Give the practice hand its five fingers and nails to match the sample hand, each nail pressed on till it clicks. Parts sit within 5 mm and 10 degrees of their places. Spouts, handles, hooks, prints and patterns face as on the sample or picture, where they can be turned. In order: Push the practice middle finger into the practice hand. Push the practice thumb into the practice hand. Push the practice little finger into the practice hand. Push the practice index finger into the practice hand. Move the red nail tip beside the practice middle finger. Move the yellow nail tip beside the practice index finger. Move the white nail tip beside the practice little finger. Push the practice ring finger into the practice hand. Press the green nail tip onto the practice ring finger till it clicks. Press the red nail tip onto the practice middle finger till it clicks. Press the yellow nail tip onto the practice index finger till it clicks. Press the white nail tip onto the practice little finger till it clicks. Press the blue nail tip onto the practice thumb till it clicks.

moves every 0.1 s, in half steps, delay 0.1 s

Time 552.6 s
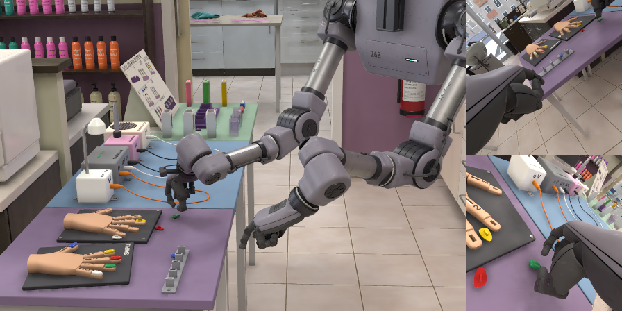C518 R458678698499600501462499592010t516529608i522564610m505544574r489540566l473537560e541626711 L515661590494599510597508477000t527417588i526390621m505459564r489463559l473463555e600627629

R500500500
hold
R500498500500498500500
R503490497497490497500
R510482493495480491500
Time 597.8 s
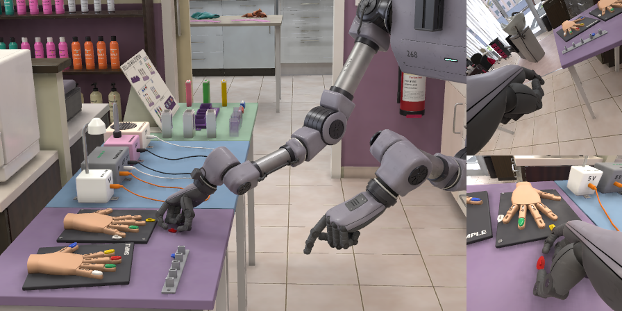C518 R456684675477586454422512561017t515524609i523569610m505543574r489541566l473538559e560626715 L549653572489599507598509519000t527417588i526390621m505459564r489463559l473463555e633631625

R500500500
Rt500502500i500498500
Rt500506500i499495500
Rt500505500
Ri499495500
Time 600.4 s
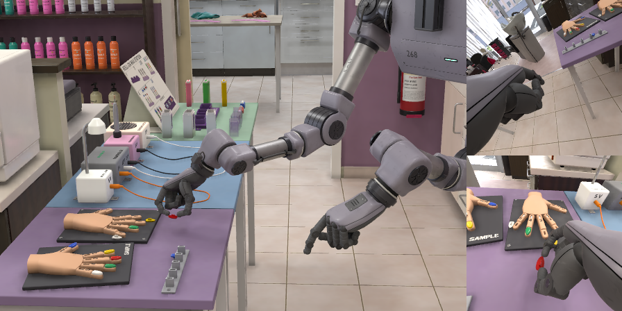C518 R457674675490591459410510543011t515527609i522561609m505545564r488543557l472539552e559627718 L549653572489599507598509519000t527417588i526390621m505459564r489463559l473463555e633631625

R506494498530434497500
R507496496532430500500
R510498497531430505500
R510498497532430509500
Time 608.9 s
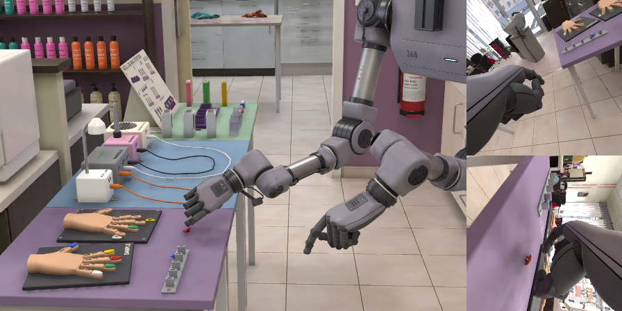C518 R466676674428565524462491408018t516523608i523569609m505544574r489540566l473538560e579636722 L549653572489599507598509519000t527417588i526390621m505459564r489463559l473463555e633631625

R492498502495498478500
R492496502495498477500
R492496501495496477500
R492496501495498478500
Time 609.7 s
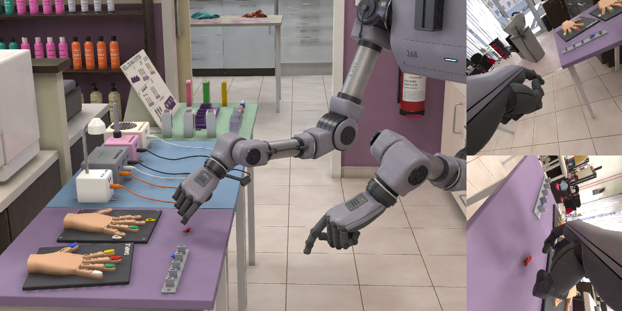C518 R464675675452586515464496407018t516523608i523569609m505544574r489540566l473538560e567632724 L549653572489599507598509519000t527417588i526390621m505459564r489463559l473463555e633631625

R492498502493498479500
R492498502493498479500
R492498502493498479500
R492496502493498479500
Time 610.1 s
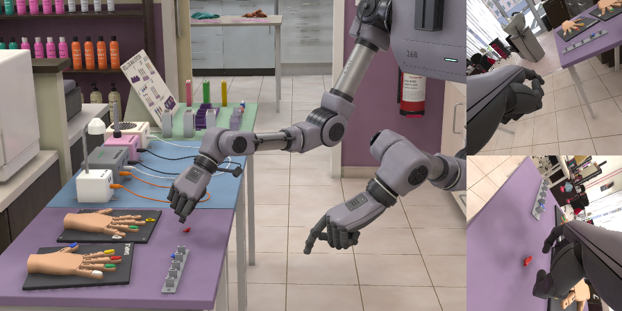C518 R463675675466593509465497406018t516523608i523569609m505544574r489540566l473538560e559629725 L549653572489599507598509519000t527417588i526390621m505459564r489463559l473463555e633631625

R492498502493500479500
R492498502493500479500
R492498502493498479500
R492498502493498479500
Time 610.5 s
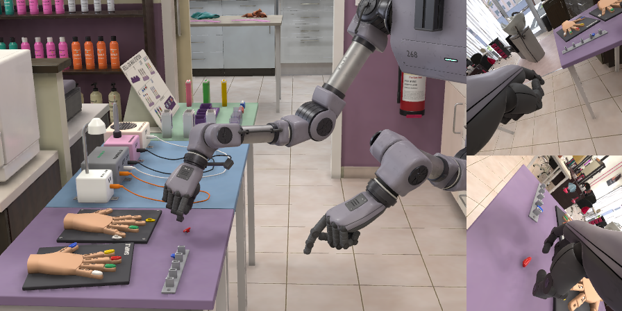C518 R462675675481598504465498406018t516523608i523569609m505544574r489540566l473538560e552625726 L549653572489599507598509519000t527417588i526390621m505459564r489463559l473463555e633631625

R492496502493500479500
R492498502493500479500
R492498502494500481500
R494498502495500485500
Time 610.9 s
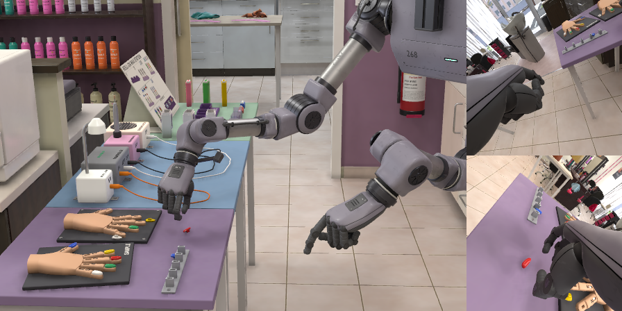C518 R461674676496600500465498406018t516523608i523569609m505544574r489540566l473538560e544619725 L549653572489599507598509519000t527417588i526390621m505459564r489463559l473463555e633631625

hold
hold
hold
hold
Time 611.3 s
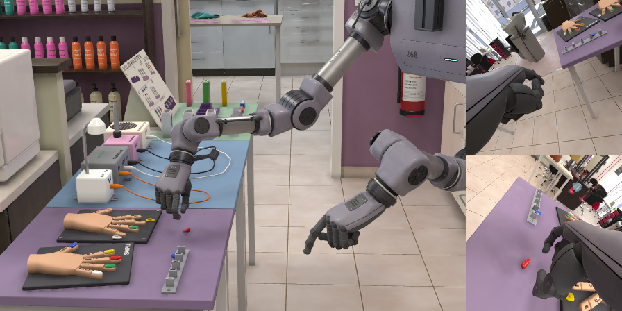C518 R461674675499600498465498406018t516523608i523569609m505544574r489540566l473538560e543617725 L549653572489599507598509519000t527417588i526390621m505459564r489463559l473463555e633631625

B500500501
B505496509
B513489522
B518484531
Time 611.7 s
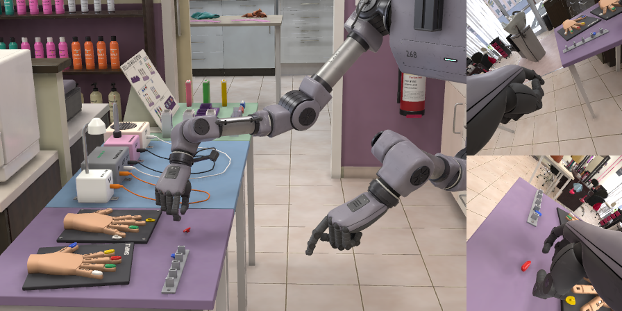C518 R459675671499600499468498405018t516523608i523569609m505544574r489540566l473538560e539617722 L550654570489599506597509522000t527417588i526390621m505459564r489463559l473463555e632631625

R493496498500500500500t500501500 B516486528
hold
hold
hold
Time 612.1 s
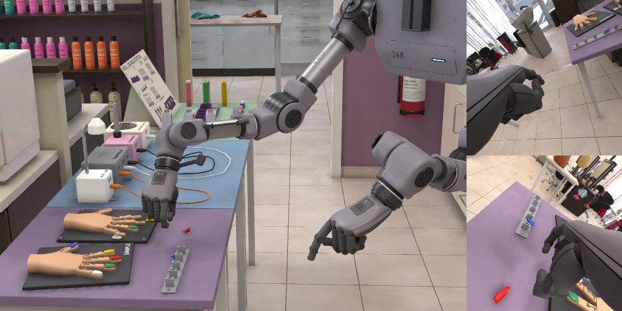C518 R455674662500600499473499404017t516524608i523569609m505544574r489540566l473538560e532617718 L551653566489599506596509527000t527417588i526390621m505459564r489463559l473463555e630631625

hold
hold
hold
hold
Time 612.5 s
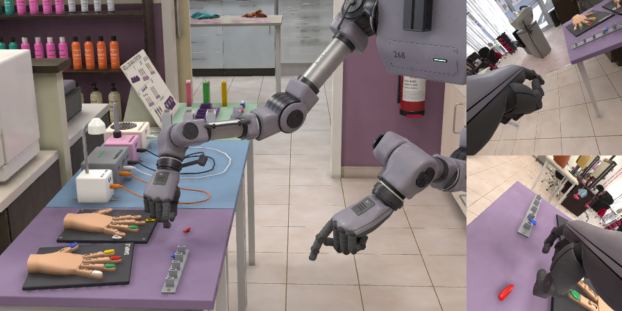C518 R455674662499600498473498404017t516524608i523569609m505544574r489540566l473538560e533617718 L551653566489599506596509526000t527417588i526390621m505459564r489463559l473463555e630631625

hold
hold
R503500503500512500500t500501500i500498500
R506500506500528500500t500504500i500495500
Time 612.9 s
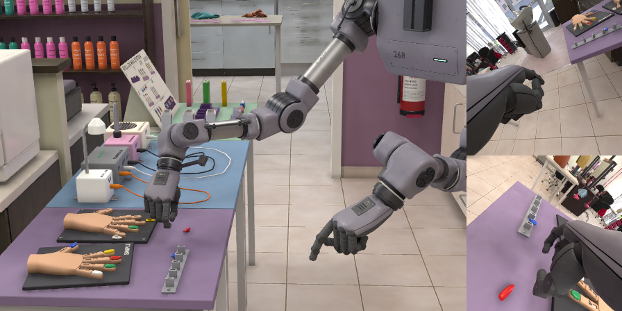C518 R455674662499600499469499405017t516524608i523569609m505544574r489540566l473538560e534618718 L551653566489599506596509526000t527417588i526390621m505459564r489463559l473463555e630631625

R510502512500546500500
R512500513500560500500t500499500i500499500
R515500514500570500500t500502499i500498499m500500499r500500499l500500499
R516500516500574500500t500498500i500499500m500500501r500499500l500500499
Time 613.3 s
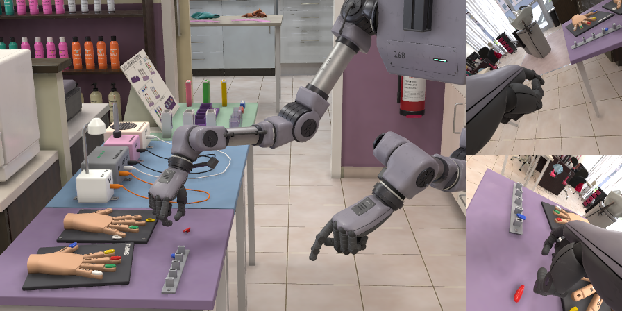C518 R458674665499600499433499426012t516527608i523565609m505544574r489540566l473538559e545627721 L551653566489599506596509526000t527417588i526390621m505459564r489463559l473463555e630631625

R516500518500576500500t500502500m500500501l500500501
R516500518500576500500t500501500i500498500m500499500r500499500l500501500
R516500516500578500500t500501500i500500501m500499500r500501500l500500501
R516500516503578501500i500499500m500500499r500501500
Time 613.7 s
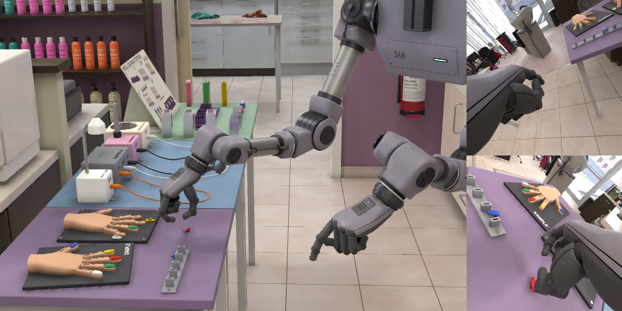C518 R461674669499600498403499474010t516528608i522563609m505543574r489540566l473538559e555631717 L551653566489599506596509526000t527417588i526390621m505459564r489463559l473463555e630631625

R518500515502578499500t500501500i500501500m500501500
R518500515502578499500
R516500516502578499500
R515502514502576499500
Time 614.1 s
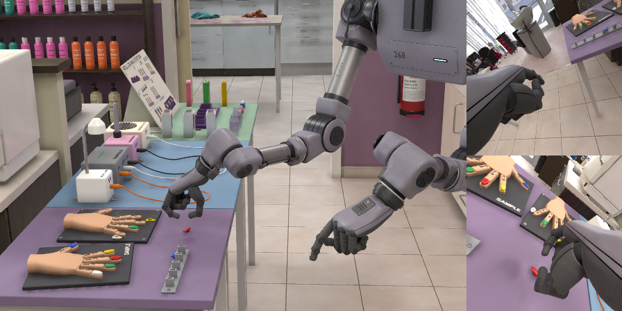C518 R465674673499600499405499532010t516529608i522564609m505544574r489540566l473538560e558630709 L551653566489599506596509526000t527417588i526390621m505459564r489463559l473463555e630631625

R516504512502570499500
R514508510502560499500
R509516508502542499500
R506522505500524500500
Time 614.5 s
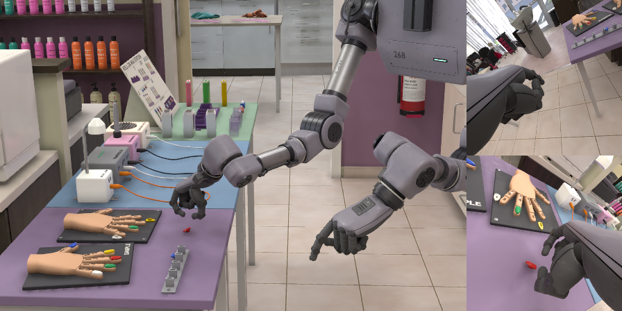C518 R468676675498600501428498569010t516529608i522564609m505544574r489540566l473538560e555625702 L551653566489599506596509526000t527417588i526390621m505459564r489463559l473463555e630631626

R503516503499512498500
hold
hold
hold
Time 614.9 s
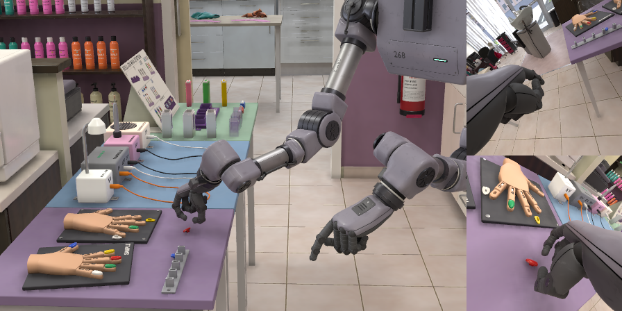C518 R468678676499600500432499573010t516529608i522564609m505544574r489540566l473538560e554625702 L551653566489599506596509526000t527417588i526390621m505459564r489463559l473463555e630631625

R493500504505502509500
R483500507512504517500
R478502509515504520500
R476502510516504522500
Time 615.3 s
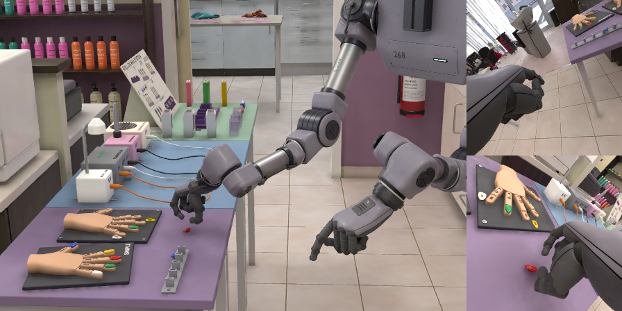C518 R465678677489599508434487574010t516529608i522564609m505544574r489540566l473538560e553624701 L551653566489599506596509526000t527417588i526390621m505459564r489463559l473463555e630631625

R480506510512504519500
R487508506509502514500
R495514504
R500516500501502502500
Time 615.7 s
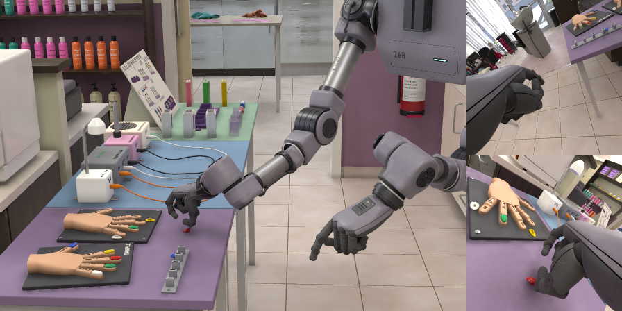C518 R461680679479597515438475574010t516529608i522564609m505544574r489540566l473538560e552622700 L551653566489599506596509526000t527417588i526390621m505459564r489463559l473463555e630631625

R502512499
R505504496
R507502496
R507502496t500499501
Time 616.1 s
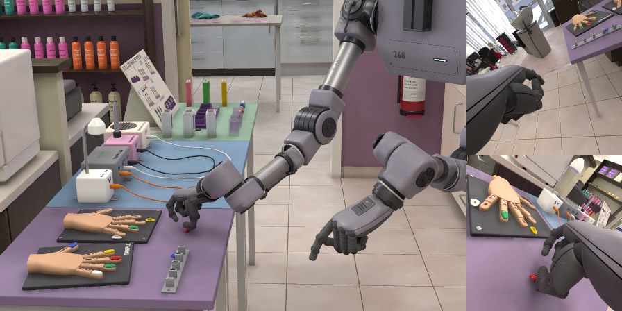C518 R462681678479597515438475575009t516530608i522564609m505544574r489540566l473538560e552622699 L551653566489599506596509526000t527417588i526390621m505459564r489463559l473463555e630631625

hold
R500500500
hold
Rt500499501
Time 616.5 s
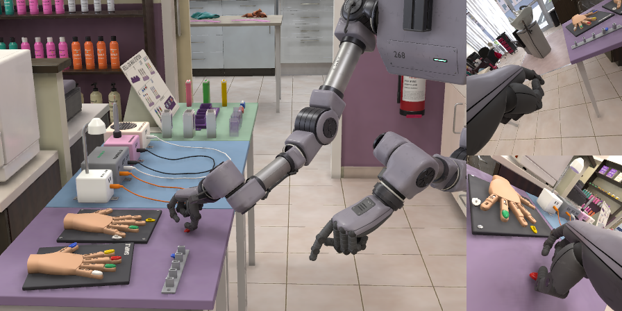C518 R462681678479597515438475575009t516529608i522564609m505544574r489540566l473538560e552622699 L551653566489599506596509526000t527417588i526390621m505459564r489463559l473463555e630631625

hold
hold
R500498500
R502494499t500498500
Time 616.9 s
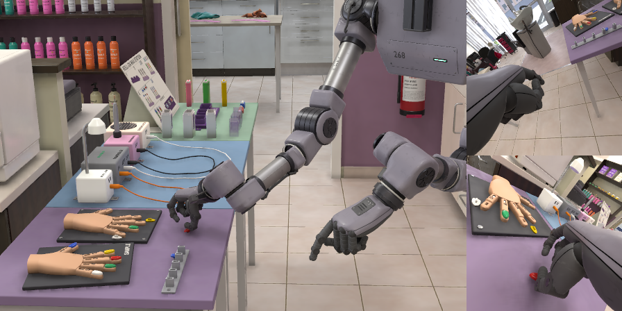C518 R462681678479597515438475575010t515529609i522564609m505544574r489540566l473538560e552622699 L551653566489599506596509526000t527417588i526390621m505459564r489463559l473463555e630631625

R505492496499500496500t500499500
R509492495495500491500
R514492491489500485500t500501499
R520492490484500478500
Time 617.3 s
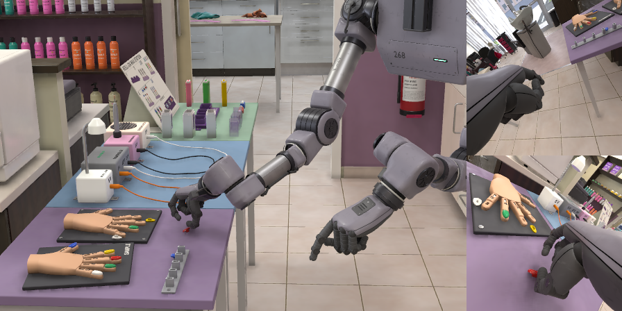C518 R464679677485598511437482576011t515528609i522564609m505544574r489540566l473538560e553623699 L551653566489599506596509526000t527417588i526390621m505459564r489463559l473463555e630631625

R522492489484500478500t500501500
R518494490486500481500
R511496494
R502498499499500496500
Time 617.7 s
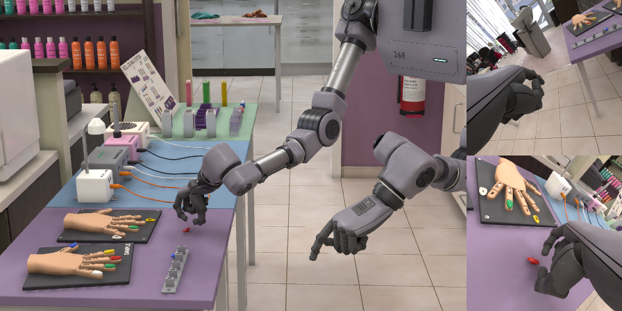C518 R469678674498600501436498576010t515529609i522564609m505544574r489540566l473538560e554624700 L551653566489599506596509526000t527417588i526390621m505459564r489463559l473463555e630631625

R500500500
hold
R498500501501500502500
R487500506507498510500
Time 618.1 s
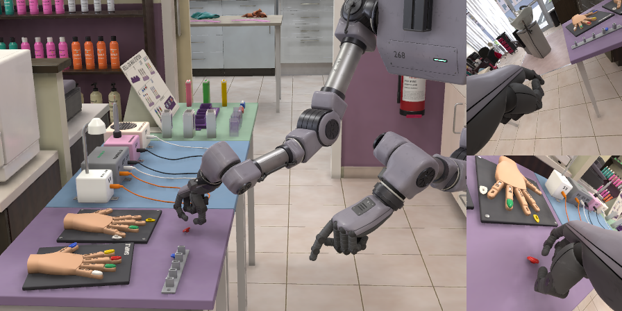C518 R469678674498600501435498576010t515529609i522564609m505544574r489540566l473538560e554623700 L551653566489599506596509526000t527417588i526390621m505459564r489463559l473463555e630631625

R475500514512498519500
R468500519516500524500
R470504518516500524500
R478510511512498517500
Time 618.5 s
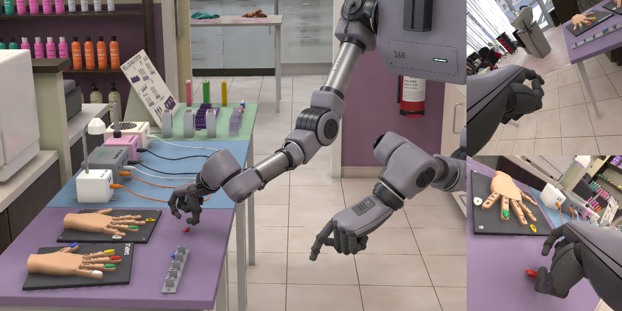C518 R462678678483598512437480575010t515529609i522564609m505544574r489540566l473538560e552623700 L551653566489599506596509526000t527417588i526390621m505459564r489463559l473463555e630631625

R491516505505498509500
R500514500501500504500
R505512496
R506506494
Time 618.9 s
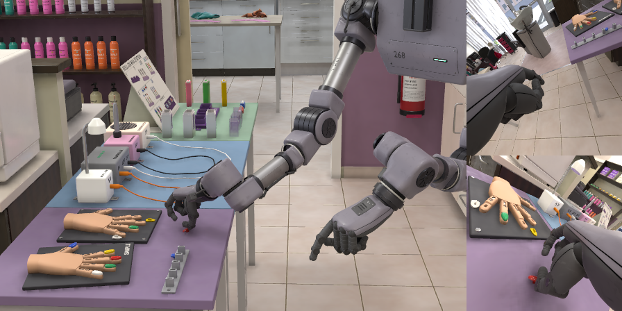C518 R461681679479597515437475574009t515529608i522564609m505544574r489540566l473538560e551622700 L551653566489599506596509526000t527417588i526390621m505459564r489463559l473463555e630631625

R507502496
hold
Rt500499500
hold
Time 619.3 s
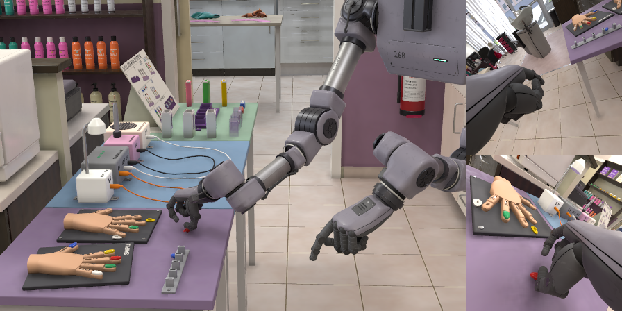C518 R462681678479597514437475574009t515529608i522564609m505544574r489540566l473538560e552622699 L551653566489599506596509526000t527417588i526390621m505459564r489463559l473463555e630631625

hold
hold
R500498500t500499501
R500494500
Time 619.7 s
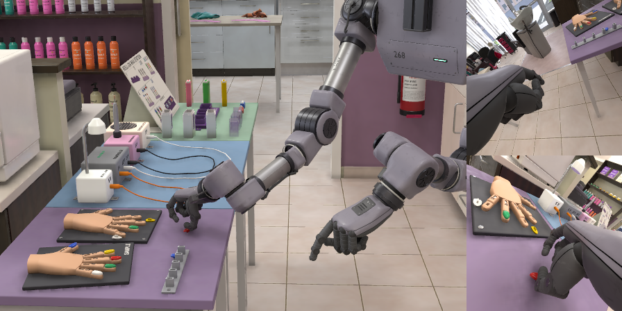C518 R462681678479597514437475574010t515529608i522564609m505544574r489540566l473538560e552622699 L551653566489599506596509526000t527417588i526390621m505459564r489463559l473463555e630631625

R504490499499500496500
R509490495495500491500
R516492491488500483500
R522492489484500478500
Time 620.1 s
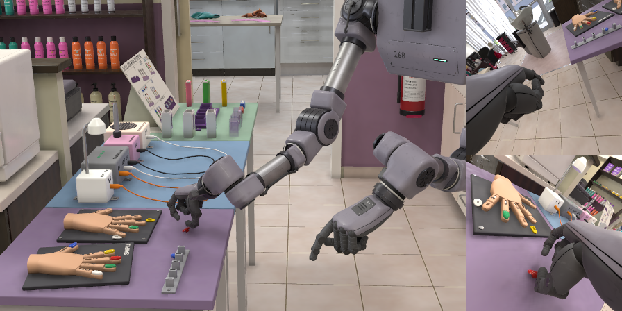C518 R464679677486598510436483575010t515528609i522564609m505544574r489540566l473538560e553623700 L551653566489599506596509526000t527417588i526390621m505459564r489463559l473463555e630631625

R522492489484500478500
R518494490486500481500
R509496495492500488500
hold
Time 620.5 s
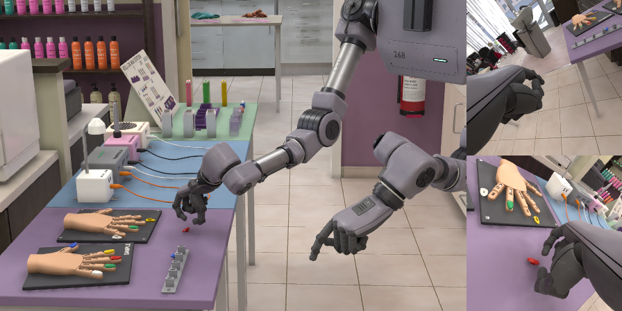C518 R468678675499600500434499576010t515528609i522564609m505544574r489540566l473538560e554624701 L551653566489599506596509526000t527417588i526390621m505459564r489463559l473463555e630631625

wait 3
R500500500
hold
hold
R492500507505500509500
R481500512512500517500
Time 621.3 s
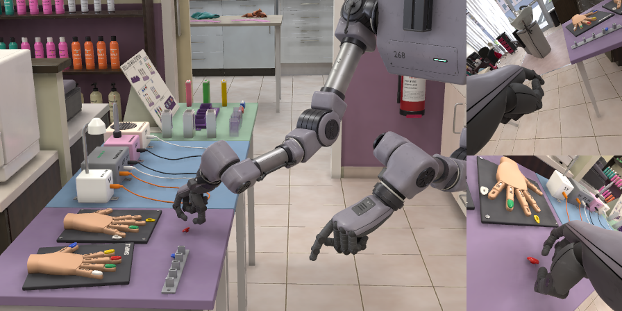C518 R467678675497600502435496576010t515528609i522564609m505544574r489540566l473538560e554624701 L551653566489599506596509526000t527417588i526390621m505459564r489463559l473463555e630631625

R476502516515500520500
R473502515516500522500
R478506511512500519500
R485510507508500512500
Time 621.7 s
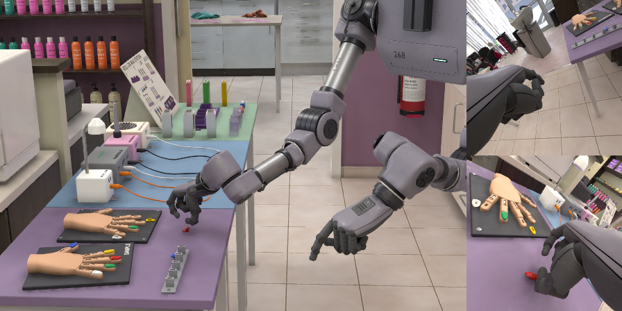C518 R462679679482598513437479574010t515528609i522564609m505544574r489540566l473538560e552623700 L551653566489599506596509526000t527417588i526390621m505459564r489463559l473463555e630631625

R493514504504500507500
R499514503
R504512499
R505504496
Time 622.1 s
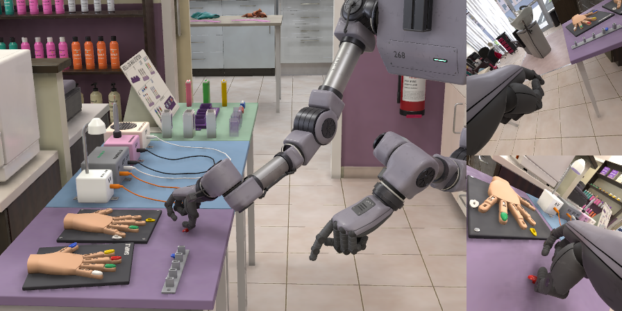C518 R461681679479597515437475574010t515529609i522564609m505544574r489540566l473538560e551622700 L551653566489599506596509526000t527417588i526390621m505459564r489463559l473463555e630631625

R506502494
R507502496
hold
hold
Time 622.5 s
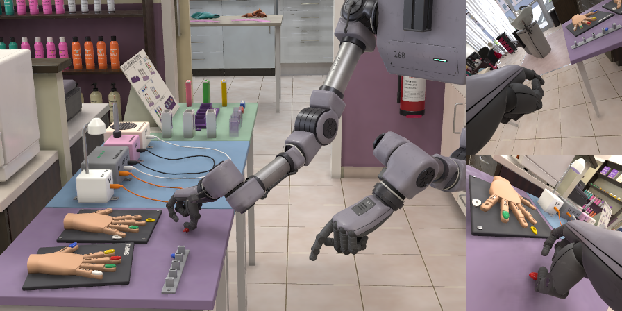C518 R462681678479597514437475574010t515529608i522564609m505544574r489540566l473538560e552622700 L551653566489599506596509526000t527417588i526390621m505459564r489463559l473463555e630631625

R500502500
hold
hold
R500498500
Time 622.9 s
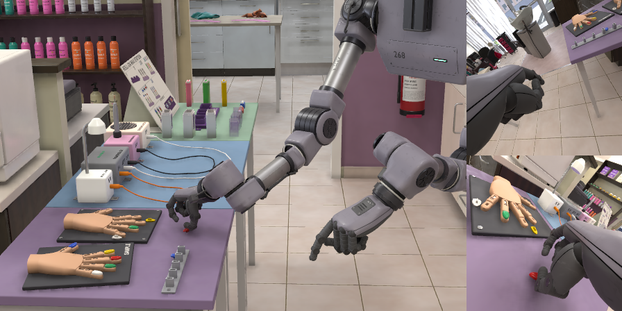C518 R462681678479597514437475574010t515529608i522564609m505544574r489540566l473538560e552622700 L551653566489599506596509526000t527417588i526390621m505459564r489463559l473463555e630631625

R502494499
R506492498499500496500
R509492495495500491500
R515492493488500483500
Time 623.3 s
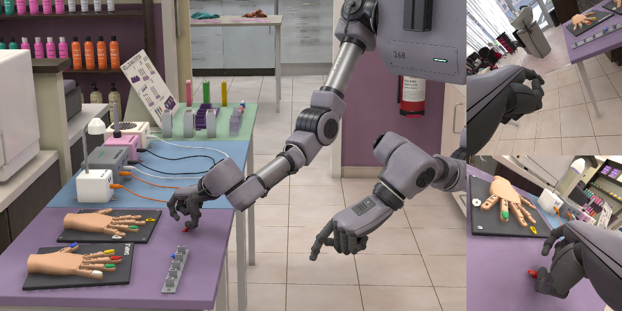C518 R463680678482598513436479574010t515528609i522564609m505544574r489540566l473538560e553623700 L551653566489599506596509526000t527417588i526390621m505459564r489463559l473463555e630631625

R520492490484500478500
R522492489484500478500
R518494490488500481500
R509496495493500490500
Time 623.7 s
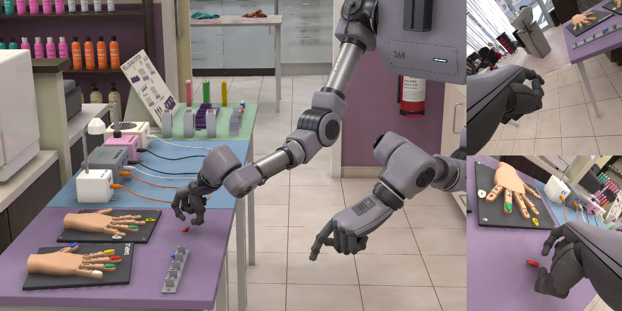C518 R468678675497600502435497576010t515528609i522564609m505544574r489540566l473538560e554624701 L551653566489599506596509526000t527417588i526390621m505459564r489463559l473463555e630631625

hold
R500500500
hold
R498500501
R489500506507500508500
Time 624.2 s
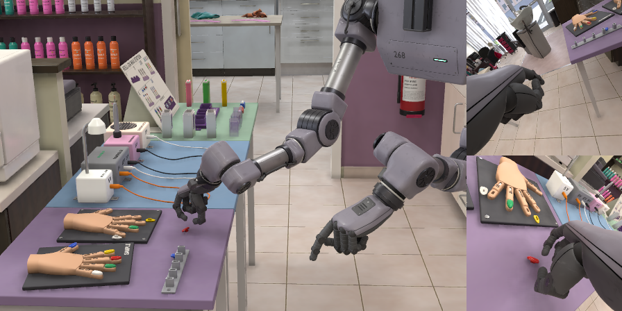C518 R468678675499600501435499576010t515528609i522564609m505544574r489540566l473538560e554624701 L551653566489599506596509526000t527417588i526390621m505459564r489463559l473463555e630631625

R479500513514500517500
R473500515516502522500
R471502515516502524500
R476506512514500519500
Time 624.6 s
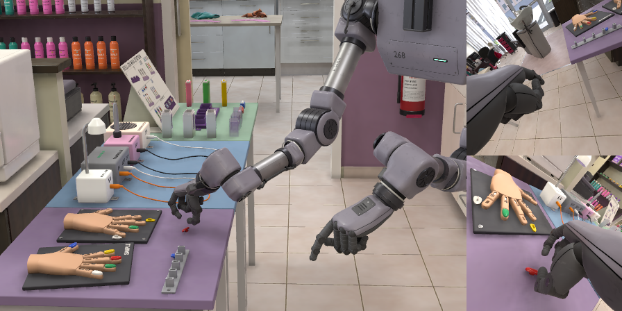C518 R462678678484598512437481575010t515528609i522564609m505544574r489540566l473538560e552623700 L551653566489599506596509526000t527417588i526390621m505459564r489463559l473463555e630631625

R488512508507500510500
R497514503
R502516499501500502500
R505508496
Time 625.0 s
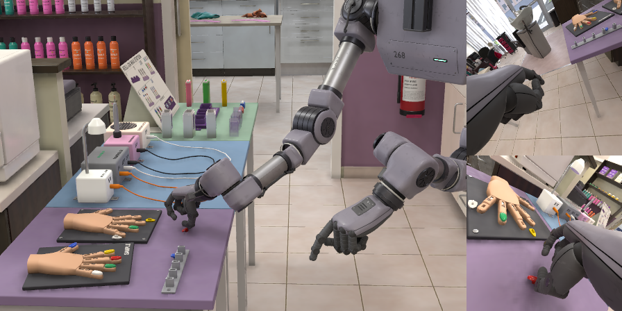C518 R460681680479597515438475574010t515529609i522564609m505544574r489540566l473538560e551622700 L551653566489599506596509526000t527417588i526390621m505459564r489463559l473463555e630631625

R506502494
R506502494
R507502496
hold
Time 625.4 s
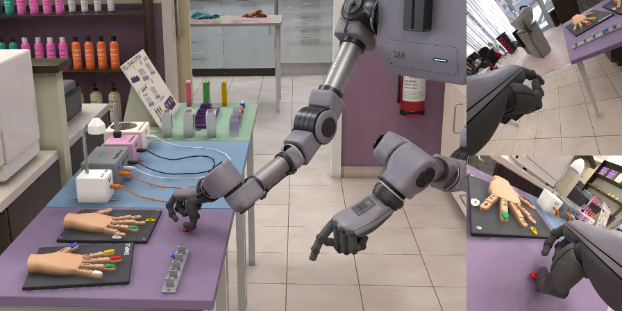C518 R462681678479597515438475574010t515529608i522564609m505544574r489540566l473538560e552622699 L551653566489599506596509526000t527417588i526390621m505459564r489463559l473463555e630631625

hold
R500502500
hold
hold
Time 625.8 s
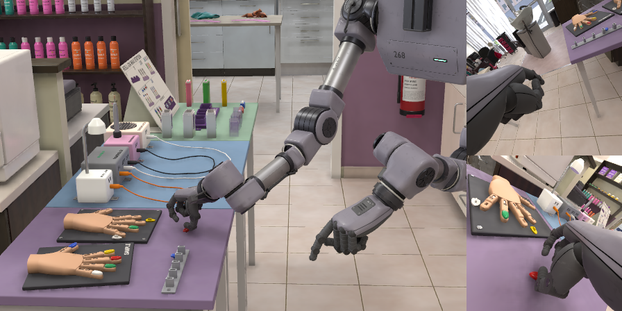C518 R462681678479597515438475574009t515529608i522564609m505544574r489540566l473538560e552622699 L551653566489599506596509526000t527417588i526390621m505459564r489463559l473463555e630631625

R500500500
R500496500
R502492499499500496500
R507490496496500493500
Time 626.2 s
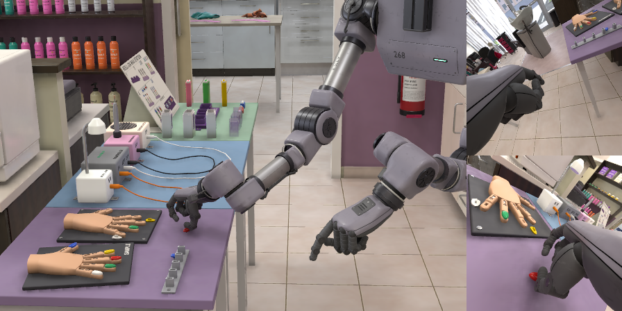C518 R462680678480597515438476574010t515528609i522564609m505544574r489540566l473538560e552622699 L551653566489599506596509526000t527417588i526390621m505459564r489463559l473463555e630631625

R513492494490500488500
R520494491485500480500
R522492489484500476500
R517492488487500479500
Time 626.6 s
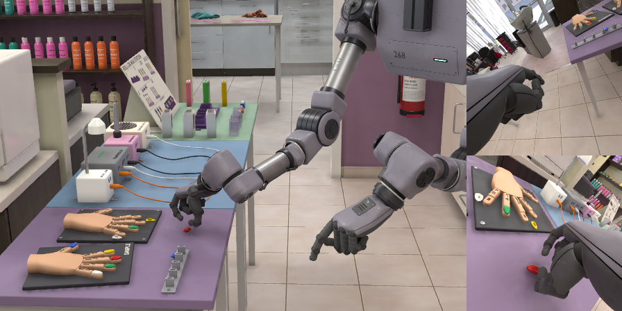C518 R466679676493600505436492576010t515528609i522564609m505544574r489540566l473538560e553623700 L551653566489599506596509526000t527417588i526390621m505459564r489463559l473463555e630631625

R512494492491500486500
hold
hold
hold
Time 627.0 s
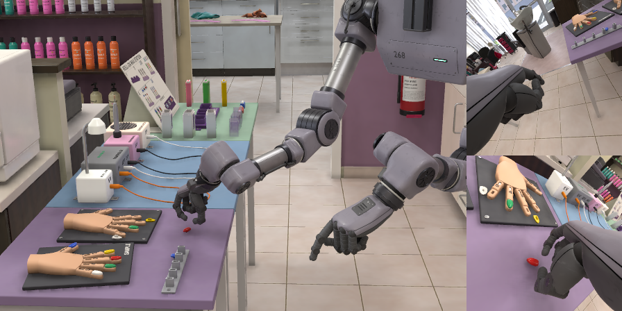C518 R468678675499600501435499576010t515528609i522564609m505544574r489540566l473538560e553623700 L551653566489599506596509526000t527417588i526390621m505459564r489463559l473463555e630631625

hold
R500502500
R494512500498494501500
R485522500498490501500
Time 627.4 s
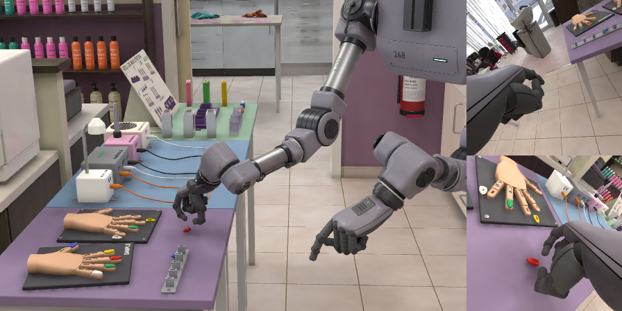C518 R468679675499600501434499575010t515528609i522564609m505544574r489540566l473538560e553623700 L551653566489599506596509526000t527417588i526390621m505459564r489463559l473463555e630631625

R488524502500492500500
R496520499
R500512500
hold
